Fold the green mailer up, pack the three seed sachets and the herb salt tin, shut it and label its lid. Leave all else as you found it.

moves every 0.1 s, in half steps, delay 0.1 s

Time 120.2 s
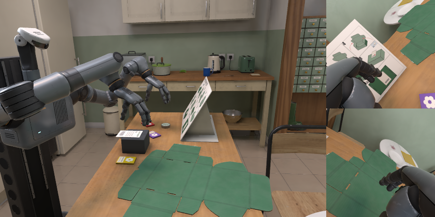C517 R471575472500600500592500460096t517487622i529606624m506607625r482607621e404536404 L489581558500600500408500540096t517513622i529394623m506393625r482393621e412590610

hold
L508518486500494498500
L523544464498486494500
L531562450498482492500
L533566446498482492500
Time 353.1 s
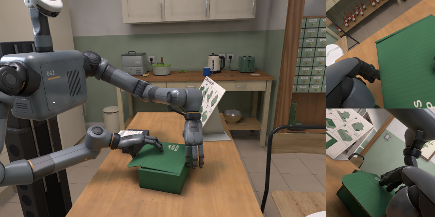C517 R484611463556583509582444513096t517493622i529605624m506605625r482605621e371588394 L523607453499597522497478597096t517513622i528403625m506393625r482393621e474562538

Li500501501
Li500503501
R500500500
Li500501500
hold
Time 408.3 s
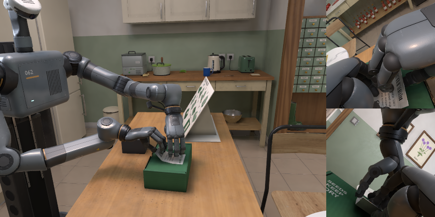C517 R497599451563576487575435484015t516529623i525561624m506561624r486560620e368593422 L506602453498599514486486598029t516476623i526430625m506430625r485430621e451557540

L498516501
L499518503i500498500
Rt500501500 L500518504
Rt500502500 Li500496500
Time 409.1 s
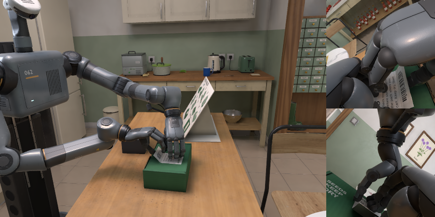C517 R497599451563576487575435485028t517521624i525566625m506566625r486566621e368593422 L506604452499599512486488598028t516476623i525433623m506431624r485430621e450558540

R490500502t500504500 Li501493502
R486498503 Lm500497502
R484496504 Li501492502
R482496505t499503499 Lm500496502
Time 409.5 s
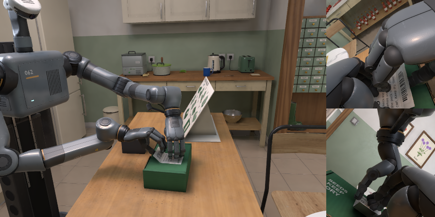C517 R495600451563576487575435484025t517524624i525566625m506566625r486566621e367593422 L506604452498599512486488598028t516476623i525433624m506431624r485430621e450558540

R479494506 Li501491502
R477494507e485500493 Li501491502
R476498505t500500499e484500491 Li501491502m500495502
R480504503t501500500
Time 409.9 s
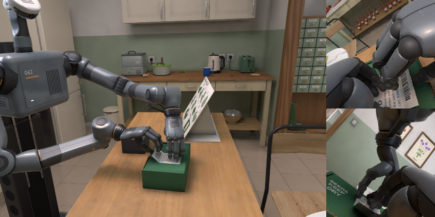C517 R491599452564576487574435485022t516527623i525566625m506566625r486566621e364594422 L506603452499599512486488598029t516476623i526431625m506430625r485430621e450558540

R482504503 Li501492501
R489504500t500501501 Li501491501
hold
hold
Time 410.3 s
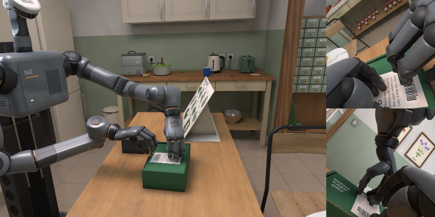C517 R486599453563576487575435485022t517527623i525566625m506566625r486566621e360595421 L506603453499599512486488598029t516476623i526431625m506430625r485430621e450558540

hold
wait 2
R506504498 Li501491501
R507506497
Li501490501
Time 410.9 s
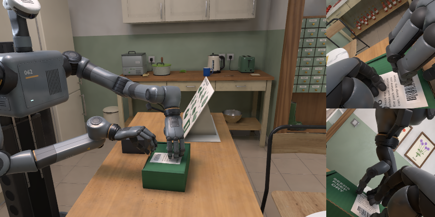C517 R487599453563576487575435485022t517528624i525566625m506566625r486566621e360595421 L506603453499599512486488598029t516476623i526430625m506430625r485430621e450558540

hold
R504502499
hold
R502496493501496502500
R496482478500482506500 Li501491502
R492470462500472511500 L503512501
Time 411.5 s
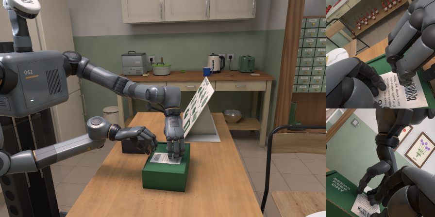C517 R487599453563577488575436485022t517528624i525566625m506566625r486566621e360594420 L506603453499599512486488598030t516476623i526430624m506430625r485430621e450558540

R492470452501468515500 L498496501
R496476444501470519500e502428392 L489484500i501492501m500498501
R498478439499470520500 L474476504i500497500m500501499
R496478439497470520500 L459474509500498500500i499506499m500503499
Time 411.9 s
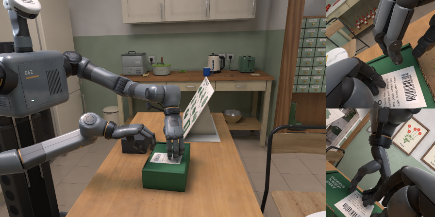C517 R485593443556583500583444503022t517528624i525566625m506566625r486566621e359584401 L505602453498599513486487598035t516476623i526422626m506427626r485430621e451558541

R495478442497472520500 L447484512i499508499m500503499
R496480439498472522500 L450498510
R496480433498472522500 L466516507e494512524
R491480426495472521500 L482526505
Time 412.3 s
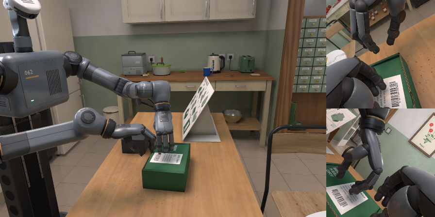C517 R484588431543590509587457523022t517528624i525566625m506566625r486567621e361560382 L495599455499599513485487598031t516476623i526428625m506430625r485430621e449561548

R485482427494474519500 L492524501
R480480426494476519500e497400482 L496518501
R477480423493476520500e497442493 L498516501
R476480421493472520500e499474498 L500514500
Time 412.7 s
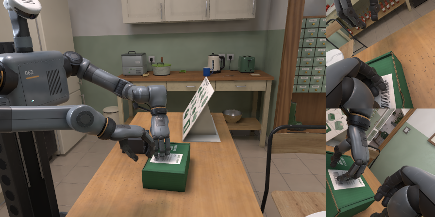C517 R481584414528595511586470541022t517528624i525566625m506566625r486567621e362534374 L492603455498599513485487598030t516476623i526429625m506430625r485430621e448563550

R478480419493470520500 L501514502
R478480421492470518500
R485490450496480512500 Li500499500m500499500
R495498482
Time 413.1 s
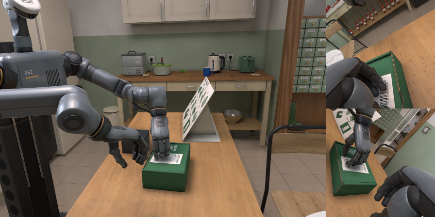C517 R475579397514599509579484559022t517528624i525566625m506566625r486567621e363530374 L492604455498599512485488598029t516476623i526431625m506431624r485430621e448563550

hold
hold
Lm500498500
Li500498500
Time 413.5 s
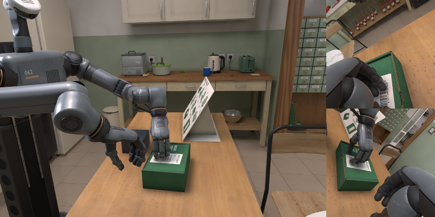C517 R475579394511599509577486562022t517528624i525566625m506566625r486567621e364530374 L492604455498599512485488598029t516476623i526431624m506431624r485430621e448563550

R501502502
R499500503 Lm500498501
Li500498501
hold
hold
